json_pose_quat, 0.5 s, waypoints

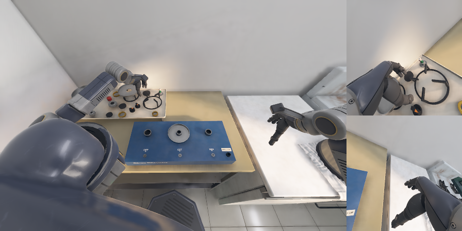R 514 -197 209, 0 0 -100, 100 0 0, 96, tips 15 -12 123, 21 106 124, 4 106 125, -13 107 122, -28 104 102. L 519 476 165, 11 3 -99, -95 -29 -11, 59, tips 15 -9 124, 24 -83 125, 6 -84 125, -10 -41 66, -21 -39 60. Base. Head 28 50. Camera 101 37 610, 57 30 -77, 47 -88 0
{"right": {"position": [0.514, -0.197, 0.209], "rotation": [0.001, -0.708, -0.707, 0.000], "gripper": 0.096, "thumb": [0.015, -0.012, 0.123], "index": [0.021, 0.106, 0.124], "middle": [0.004, 0.106, 0.125], "ring": [-0.013, 0.107, 0.122], "little": [-0.028, 0.104, 0.102]}, "left": {"position": [0.519, 0.476, 0.165], "rotation": [0.046, -0.804, 0.592, -0.034], "gripper": 0.059, "thumb": [0.015, -0.009, 0.124], "index": [0.024, -0.083, 0.125], "middle": [0.006, -0.084, 0.125], "ring": [-0.010, -0.041, 0.066], "little": [-0.021, -0.039, 0.060]}, "base": [0.000, 0.000, 0.000], "head": [0.490, 0.873]}

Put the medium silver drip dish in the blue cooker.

{"left": {"position": [0.549, 0.626, 0.155], "rotation": [0.089, -0.896, 0.432, -0.043], "index": [0.024, -0.084, 0.125], "little": [-0.021, -0.040, 0.060]}, "head": [0.487, 0.873]}
